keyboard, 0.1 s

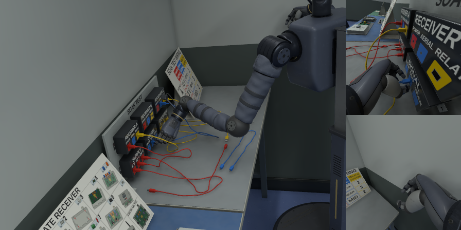R 537 570 2129, -65 75 12, -7 -21 97, 13, tips 15 27 124, 15 66 126, 6 44 74, -10 40 66, -22 39 59. L -210 890 1619, -65 74 15, 20 -3 98, 10, tips 15 -29 124, 15 -65 125, 6 -43 68, -10 -41 61, -22 -40 56. Base. Camera 953, -6 43 90, 99 15 0

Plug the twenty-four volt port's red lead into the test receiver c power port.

R> x1 L> middle 0 0 2 ring 0 0 2
